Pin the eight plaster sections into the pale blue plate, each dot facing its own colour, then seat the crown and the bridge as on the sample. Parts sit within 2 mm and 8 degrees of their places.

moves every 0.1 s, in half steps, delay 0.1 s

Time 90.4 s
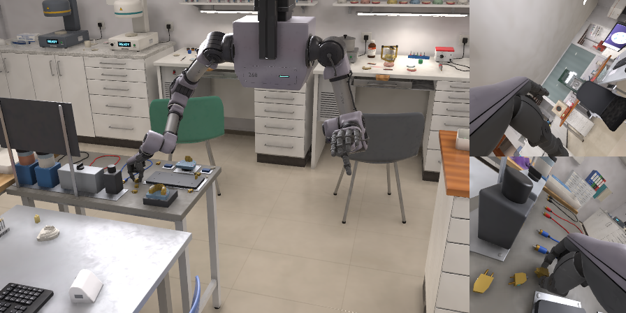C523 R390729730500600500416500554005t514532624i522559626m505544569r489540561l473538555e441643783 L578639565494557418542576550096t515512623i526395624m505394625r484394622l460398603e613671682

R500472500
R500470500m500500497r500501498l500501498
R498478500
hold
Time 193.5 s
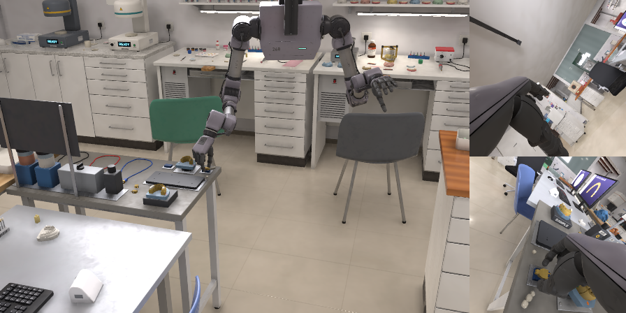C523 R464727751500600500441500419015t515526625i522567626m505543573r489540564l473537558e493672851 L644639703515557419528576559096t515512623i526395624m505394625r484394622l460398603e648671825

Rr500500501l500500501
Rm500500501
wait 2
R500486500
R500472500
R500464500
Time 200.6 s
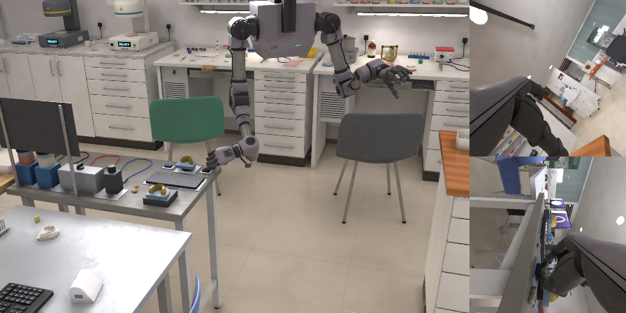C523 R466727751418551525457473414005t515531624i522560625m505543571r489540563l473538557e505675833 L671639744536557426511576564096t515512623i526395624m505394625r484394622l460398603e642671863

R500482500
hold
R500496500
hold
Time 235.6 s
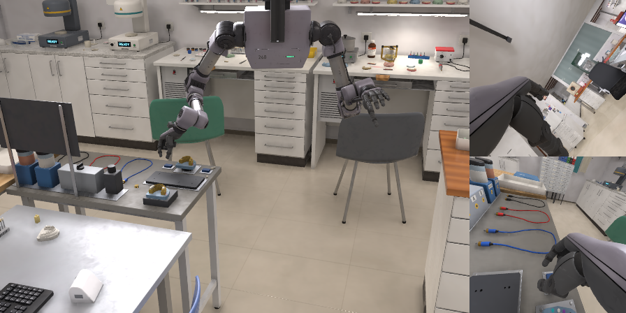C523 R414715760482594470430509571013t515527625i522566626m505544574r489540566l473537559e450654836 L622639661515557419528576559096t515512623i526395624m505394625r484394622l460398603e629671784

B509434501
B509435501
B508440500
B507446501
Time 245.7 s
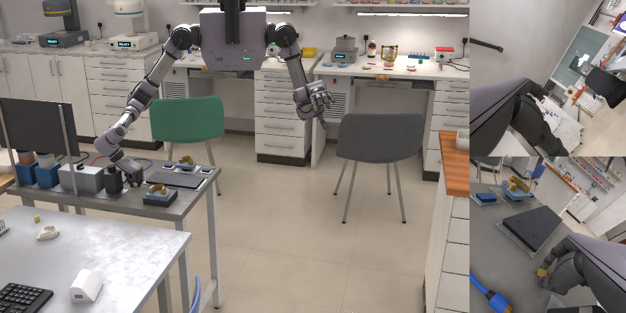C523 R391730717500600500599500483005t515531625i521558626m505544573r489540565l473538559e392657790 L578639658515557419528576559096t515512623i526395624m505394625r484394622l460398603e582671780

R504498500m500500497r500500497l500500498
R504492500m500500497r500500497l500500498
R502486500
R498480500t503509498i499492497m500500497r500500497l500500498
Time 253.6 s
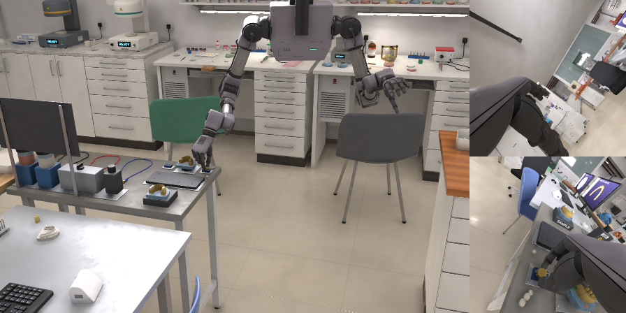C523 R464726752500600500445500416007t515530625i522560626m505545564r488542557l472539552e491668852 L655639698514557419528576559096t515512623i526395624m505394625r484394622l460398603e659671820

Rt501494500i501506500m500499503r500499503l500499502
Rt501496500i501506500m500499506r500499505l500499504
Rm500499507r500499505l500499505
Rt500501499i500501500m500500506r500499505l500499504
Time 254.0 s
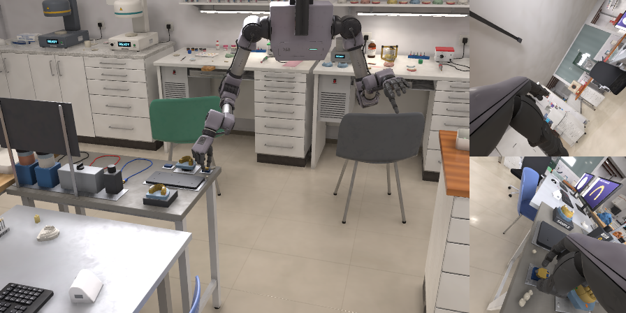C523 R464726752500600500445500416015t515525625i522566626m505544568r488541561l473538555e492668852 L655639698514557419528576559096t515512623i526395624m505394625r484394622l460398603e659671820

Rm500500504r500499504
Rl500500502
Rm500500501l500500501
Rm500500501r500500501
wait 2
R502500500503500508500
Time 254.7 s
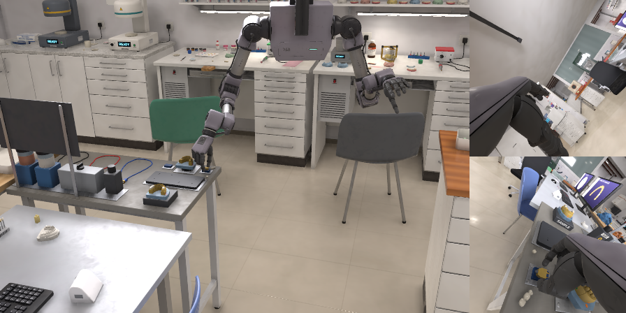C523 R464726752500600500445500416014t515526624i522567626m505543574r489540566l473538559e492668852 L655639698514557419528576559096t515512623i526395624m505394625r484394622l460398603e659671820

R502500500504502517500
R506502499507502525500
R506502499508500529500
R508502497510500533500
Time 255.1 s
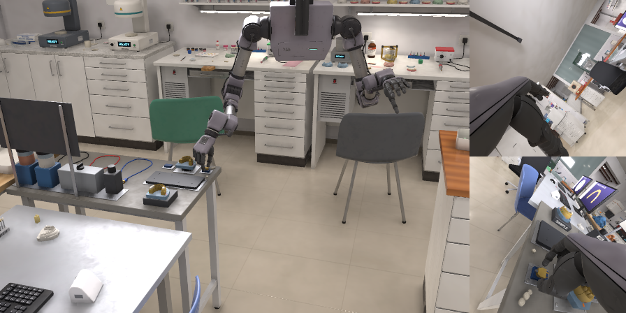C523 R464726752490599503445497417014t515526624i522567626m505543574r489540566l473538559e497670851 L655639698514557419528576559096t515512623i526395624m505394625r484394622l460398603e659671820

R508502497510502535500
R510502497512502536500
R508502497512500536500
R506504499512500536500
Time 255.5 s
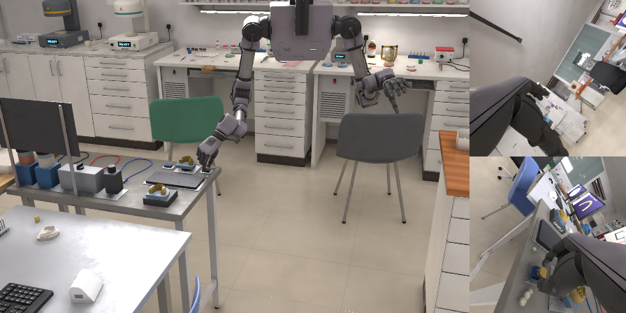C523 R465726752467594510445490417014t515526624i522567626m505543574r489540566l473538559e509673846 L655639698514557419528576559096t515512623i526395624m505394625r484394622l460398603e659671820

R508504499510500535500
R508504499510502535500
R508506499510502535500
R506506497510500535500
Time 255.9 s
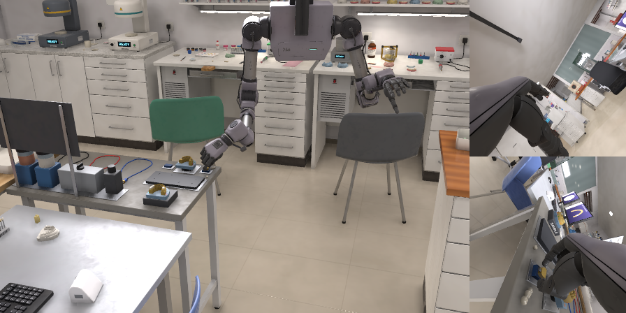C523 R466727752445581518448483416014t515526624i522567626m505543574r489540566l473538559e517675842 L655639698514557419528576559096t515512623i526395624m505394625r484394622l460398603e659671820

R504506499510500535500
R504504499510500533500
R506504499510500532500
R504506499509500527500
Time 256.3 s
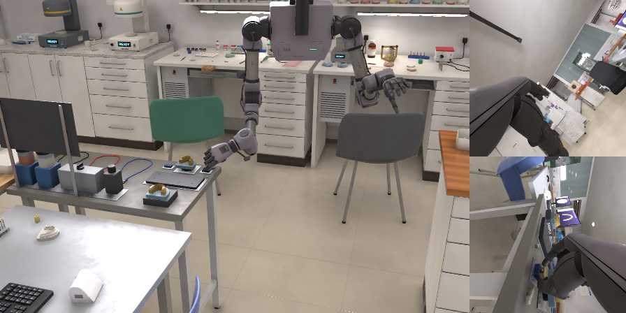C523 R466727751428566523452477415014t515526624i522567626m505543574r489540566l473538559e520675837 L655639698514557419528576559096t515512623i526395624m505394625r484394622l460398603e659671820

R502504498505500521500
R500502500502500512500
hold
hold
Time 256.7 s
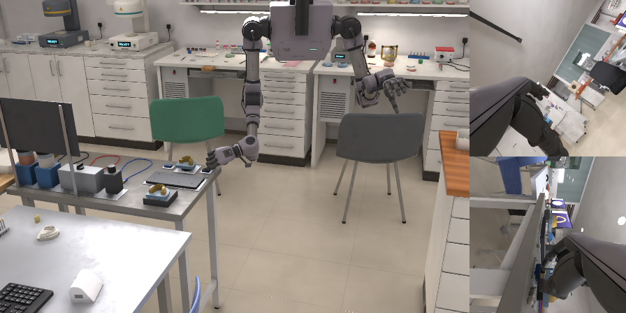C523 R466727751418551526457474414014t515526624i522567626m505543574r489540566l473538559e521675834 L655639698514557419528576559096t515512623i526395624m505394625r484394622l460398603e659671820

R500500500
Rt500503500i500495500
Rt499504500i499494500
Ri499494499
Rt500504500i500493499
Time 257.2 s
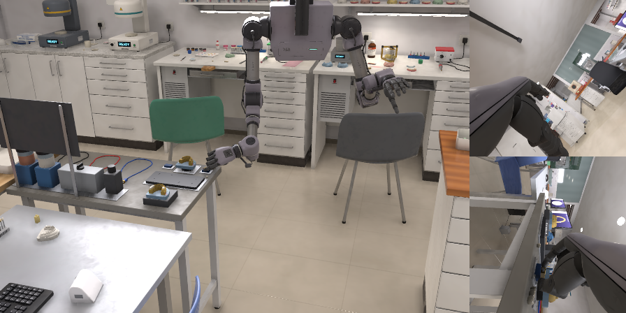C523 R466727751418550526457473414009t515529624i522563626m505543574r489540566l473538559e521675834 L655639698514557419528576559096t515512623i526395624m505394625r484394622l460398603e659671820

Rt500504500
Rt501500500i500499500
Rt501505498i500496498m500500499r500500499l500500499
Rt501507498i499494497m500500497r500500497l500500497
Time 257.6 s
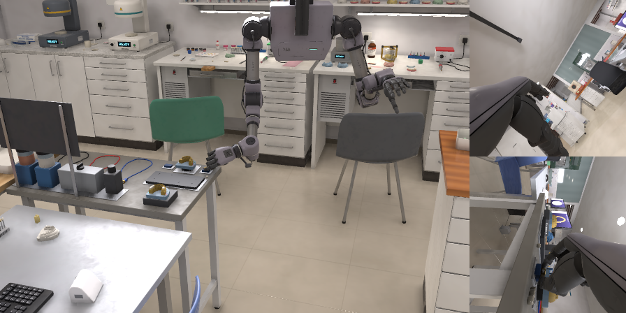C523 R466727751418551526457473414006t515530625i522559626m505543574r489540566l473538559e521675834 L655639698514557419528576559096t515512623i526395624m505394625r484394622l460398603e659671820

R500496500i500493497
R500490500m500500497r500500497l500500498
R500484500t501504499i500496499m500500497r500500497l500500498
R500482500m500500497r500500497
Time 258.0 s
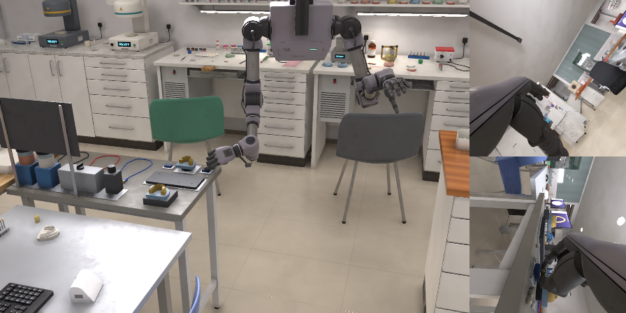C523 R466726751418551526457473414005t514531624i521558625m505544571r489540563l473538556e521675834 L655639698514557419528576559096t515512623i526395624m505394625r484394622l460398603e659671820

R500484500m500500497r500501498l500501499
Rm500500499
hold
hold
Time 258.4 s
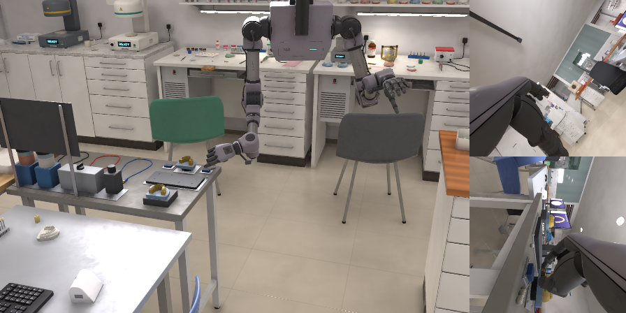C523 R466723751418551526457473414005t514531624i522559625m505544568r489541560l473538555e522675835 L655639698514557419528576559096t515512623i526395624m505394625r484394622l460398603e659671820

R498490500496504498500
R496478501489510495500
R492470501481516492500
R490470503475520489500
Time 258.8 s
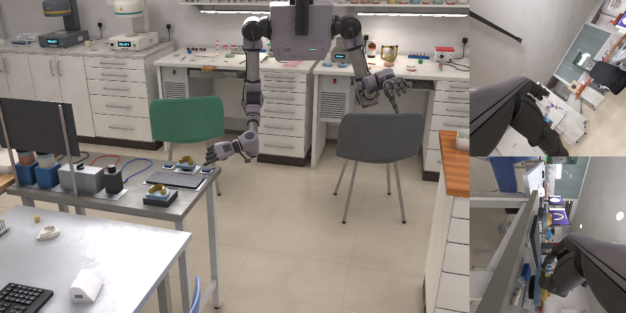C523 R466721752420554527452470417005t515531624i522559625m505544568r488541560l473539555e522675836 L655639698514557419528576559096t515512623i526395624m505394625r484394622l460398603e659671820

R486468502473522487500
R486468502471524486500
R485470504471524486500
R483474504471524486500
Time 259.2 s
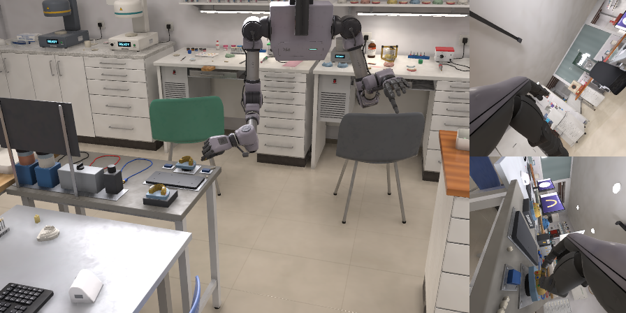C523 R464715752430567527437461433005t515531624i522559625m505544568r488541560l473539555e521675835 L655639698514557419528576559096t515512623i526395624m505394625r484394622l460398603e659671820

R481478506471524486500
R477478505471524488500
R477482505471524488500
R475486505471522486500
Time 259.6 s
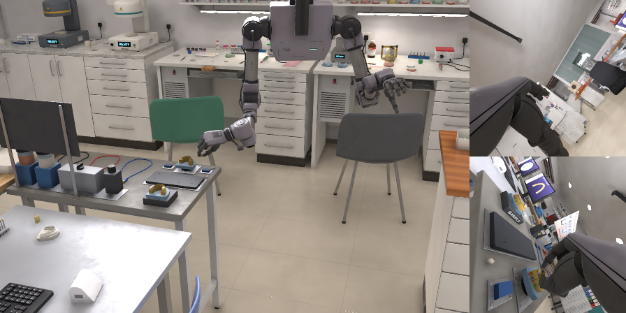C523 R460711753441578522424456453005t515531624i522559625m505544568r488541560l473539555e518675835 L655639698514557419528576559096t515512623i526395624m505394625r484394622l460398603e659671820

R475490507471524486500
R475494509471524486500
R475496507471522486500
R473496507471522486500
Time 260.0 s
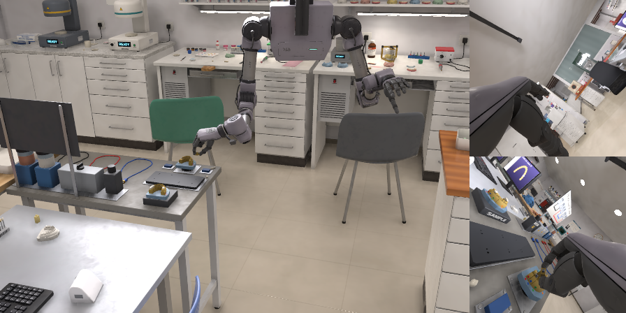C523 R456710754451586515414456473005t515531624i522559625m505544568r488541560l473539555e514675834 L655639698514557419528576559096t515512623i526395624m505394625r484394622l460398603e659671820

R473498509473524487500
R475500509471524486500
R475500507471524488500
R475500509471522488500
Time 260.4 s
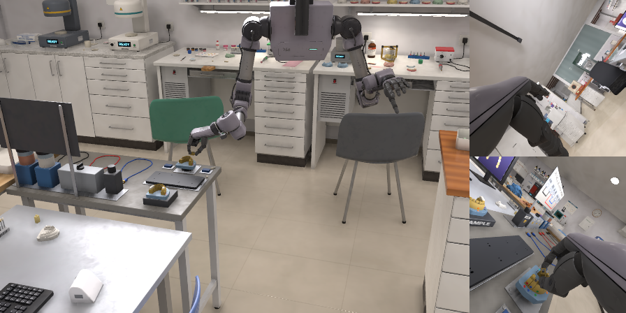C523 R450710755463593502407463500005t515531624i522559625m505544568r488541560l473539555e507674835 L655639698514557419528576559096t515512623i526395624m505394625r484394622l460398603e659671820

R475498509471522486500
R473500509471524486500
R473502509473524487500
R475502509471524486500
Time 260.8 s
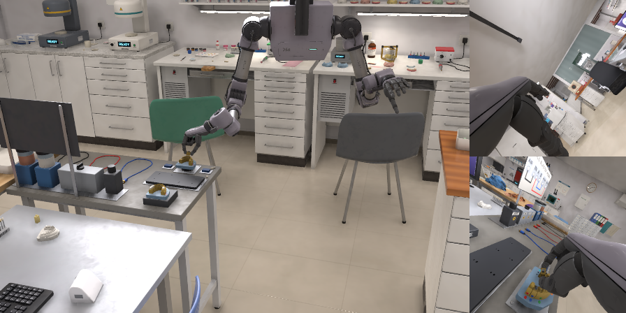C523 R445710757471595488406474522005t515531624i522559625m505544568r488541560l473539555e500672837 L655639698514557419528576559096t515512623i526395624m505394625r484394622l460398603e659671820

R472502511471522486500
R473504509471522486500
R473508509471524486500
R473512509471524486500
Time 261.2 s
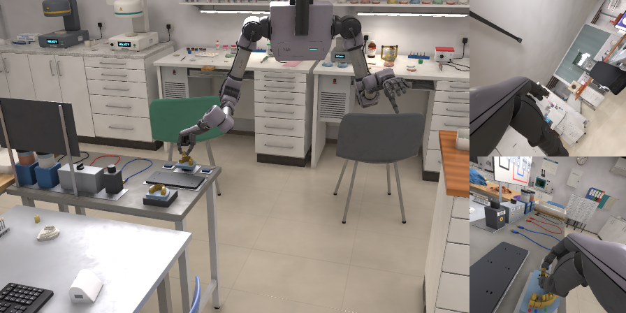C523 R440711758477593472409490541005t515531624i522559625m505544568r488541560l473539555e492670841 L655639698514557419528576559096t515512623i526395624m505394625r484394622l460398603e660671820

R477516509473522487500
R481520508473520487500
R487522504477518489500
R493522505485512492500
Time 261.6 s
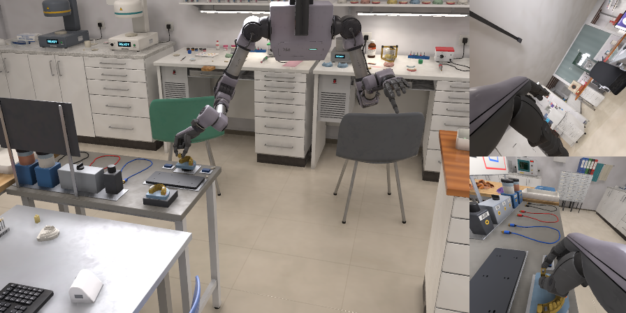C523 R435714759480588458417507555005t515531624i522559625m505544568r488541560l473539555e486666844 L655639698514557419528576559096t515512623i526395624m505394625r484394622l460398603e659671820

R496522501493506495500
R498522500
R500514500
R502506500
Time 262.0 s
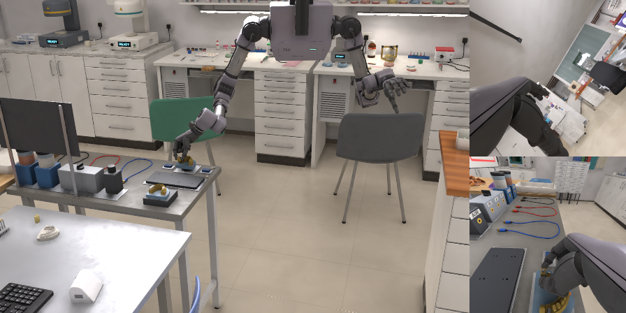C523 R435719759481587454419513558005t515531624i522559625m505544568r488541560l473539555e485666845 L655639698514557419528576559096t515512623i526395624m505394625r484394622l460398603e659671820

hold
hold
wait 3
R498500498
hold
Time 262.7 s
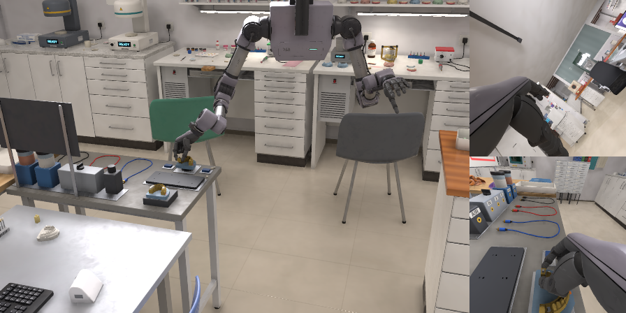C523 R435719759481587454419513558005t515531624i522559625m505544568r488541560l473539555e486666845 L655639698514557419528576559096t515512623i526395624m505394625r484394622l460398603e659671820

hold
hold
R502502502500502502500
R504504502500506502500
R504506502
